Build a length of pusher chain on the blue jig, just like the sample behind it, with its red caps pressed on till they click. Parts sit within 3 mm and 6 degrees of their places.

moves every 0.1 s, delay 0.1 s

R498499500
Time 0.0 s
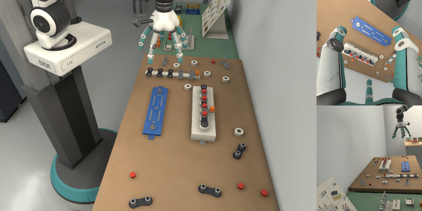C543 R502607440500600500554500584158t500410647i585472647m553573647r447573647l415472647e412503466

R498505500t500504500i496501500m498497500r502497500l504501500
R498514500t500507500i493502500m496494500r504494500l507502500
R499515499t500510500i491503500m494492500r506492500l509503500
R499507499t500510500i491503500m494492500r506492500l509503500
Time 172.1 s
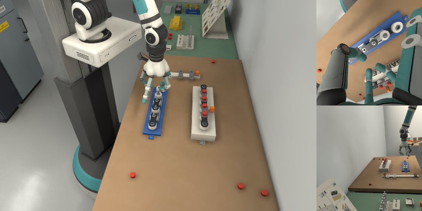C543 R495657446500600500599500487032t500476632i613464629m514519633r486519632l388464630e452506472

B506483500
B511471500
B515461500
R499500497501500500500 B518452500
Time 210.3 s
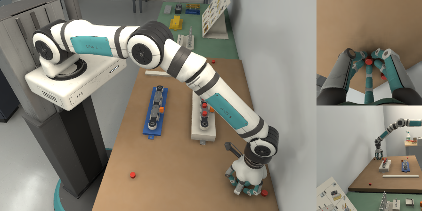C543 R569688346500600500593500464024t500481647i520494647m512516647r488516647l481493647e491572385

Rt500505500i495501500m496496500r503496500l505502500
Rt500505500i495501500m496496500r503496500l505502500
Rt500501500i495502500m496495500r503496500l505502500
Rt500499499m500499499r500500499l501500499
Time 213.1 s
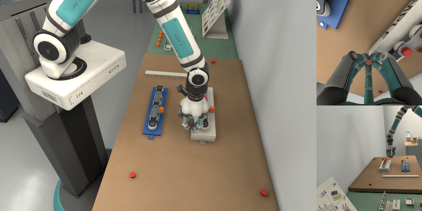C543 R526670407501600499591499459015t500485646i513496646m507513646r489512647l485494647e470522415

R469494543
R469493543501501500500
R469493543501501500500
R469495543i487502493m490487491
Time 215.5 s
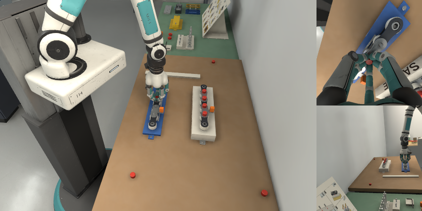C543 R495676452500600500589500455014t500485646i514494646m510512647r491513647l485496647e462517440

R499505499
R499505499
Rt499511494i487505492m487489491l517503490
hold
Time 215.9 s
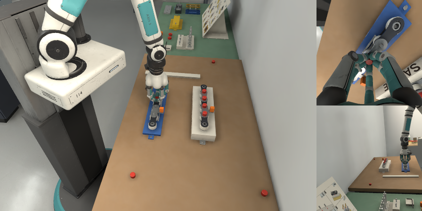C543 R495677452500600500589500455014t500485646i514495646m510512647r491512646l486496646e463518440

hold
R499501499t500508496i491504495m491492494r506491494l512502493
R499499499499501501500t500502499i497501499m497498499r502497499l504501499
Rt500499500i500499500m501500500r500501500l499500500
Ri501500500
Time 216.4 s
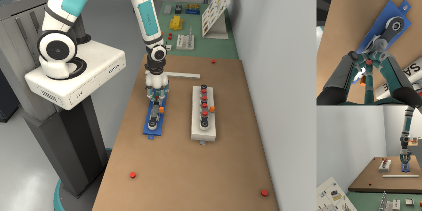C543 R495677452500600500589500454016t500484647i515494647m510512647r491513647l485495647e462518440

Rt500500499m500501499r500501499
Rt500499499i501500499m500501499r499501499l500500499
Rt500497500i503499500m501503500r498503500l497499500
R499499499t500496500i503499499m502503500l496499500
Rt500498500r499501500l497499500
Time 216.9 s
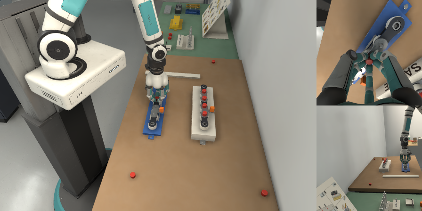C543 R495677452500600500589500454020t500482646i517494646m512514647r490515646l483495646e463518440

R499497499t500499500i502500500m501502500r499501500
R499488499t500497500i504499501m501503500r497503500l497499500
R498479497m501503500
R496477487500501500500l498499500
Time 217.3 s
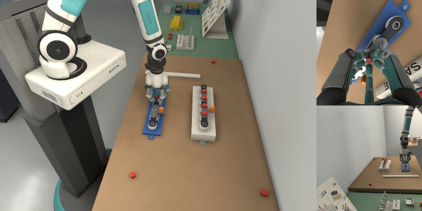C543 R495673451500600500589500454028t500478646i520493646m513517647r487518646l479494646e458515439

R493481475500502500500i501500500
R489488463500503500500
R487494455500505500500
R487498451500505500500
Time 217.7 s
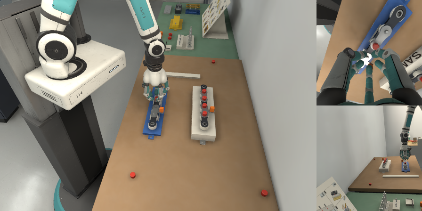C543 R492667439500600500587500451031t500477646i522492647m514519647r486519646l478493646e452510429

R487500450499505500500
R488503450499505500500
R490505450499505500500
R490506450499504500500
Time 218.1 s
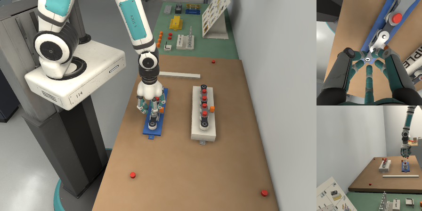C543 R487667417500600500583501444031t500477646i522492647m514519647r486519646l478493646e451509418

R489505450499504500500
R485505450499505500500
R483506451499505500500
R483506452499505500500
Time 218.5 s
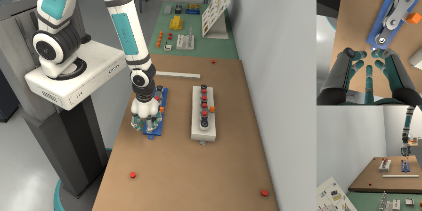C543 R482670396500600501579501439031t500477646i522492647m514519647r486519646l478493646e451511406

R484506451499505500500
R484506451499504500500
R486506451499504500500
R487505454499505500500
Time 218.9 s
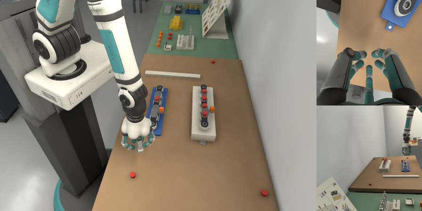C543 R476672378500600501575500434031t500477646i522492647m514519647r486519646l478493646e450513396

R489504459499504500500
R491503469499503501500
R494503480
R497501490499501500500
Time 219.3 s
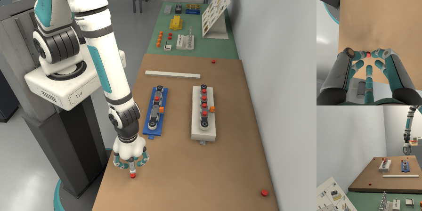C543 R472674360500600501571501430031t500477646i522492647m514519647r486519646l478493646e447516386

hold
hold
hold
R499509500
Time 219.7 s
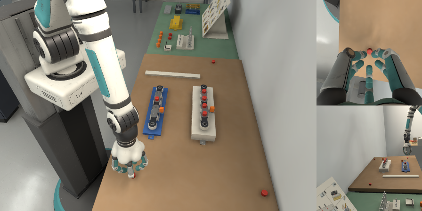C543 R471675358500600500571500429031t500477646i522492647m514519647r486519646l478493647e447517385

R500518501
R500523501
R500523501
R500519501
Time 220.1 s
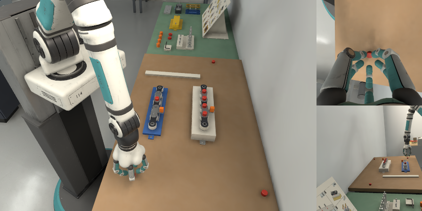C543 R472681358500600500570500429031t500477646i522493647m514519647r486519646l478493647e451521380

R499513501
R499506500
R499502500
hold
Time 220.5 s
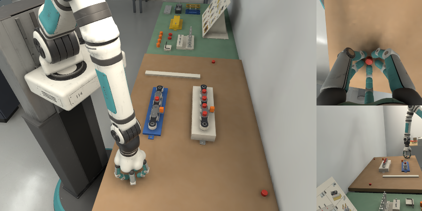C543 R472688358500600500571500429031t500477646i522492647m514519647r486519646l478493647e455526377

R499499500500499500500t500501500i498501500m499498500r501499500l502500500
R499499500t500505500i496502500m497496500r503496500l505501500
Ri495502500m497496500
Rt500505500i495502500m497496500r503496500l505502500
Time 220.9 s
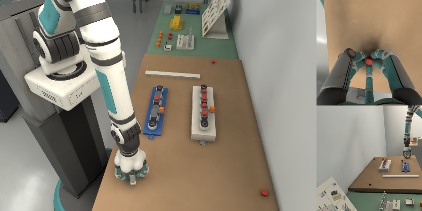C543 R472688358500600500571500430024t500481646i519494647m512516647r488517647l482494647e455526377

Rt500505500i495502500m497496500r503496500l505502500
Rt500505500i495502500m497496500r503496500l505502500
Rt500505500i495502500m499499500r503496500l501500500
Rt500502499i496501498m497496498r502497498l504501498
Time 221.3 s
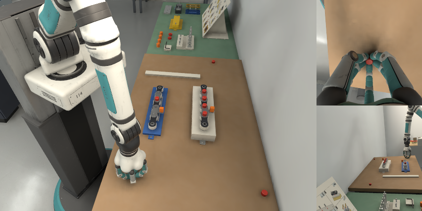C543 R472687358500600500571500430017t500485648i515496648m510514648r490514648l484495648e455526377

Rt500506496i490503494m493491494r506492494l510503494
Rt500510493i485504490m490486490r509487490l516505490
Rr510487490l516505490
Rt500510494r509488491
Rl515505491
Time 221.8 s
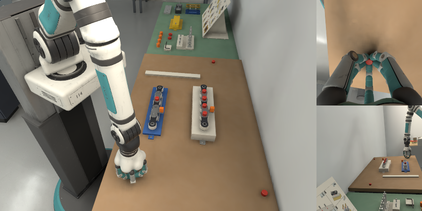C543 R472688358500600500571500430015t500485646i514495646m510512646r491512646l486495646e455526377

Ri486505491m490488491r509489492
hold
R499498501
R501491505
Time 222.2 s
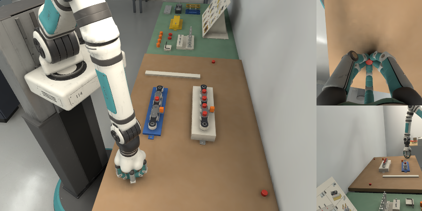C543 R472688358500600500571500430015t500485646i514496646m509512646r491513646l485496646e455526377

R503484512500501499500
R506483526
R509486538500502500500
R512488545
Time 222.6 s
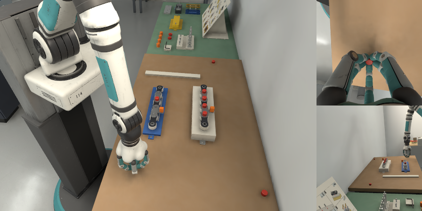C543 R474682366500600500570500429015t500485646i514496646m509512646r491513646l485496646e454522383

R513488548500502500500
R512488549
R512487548501502500500
R514488547m489489491l516504491
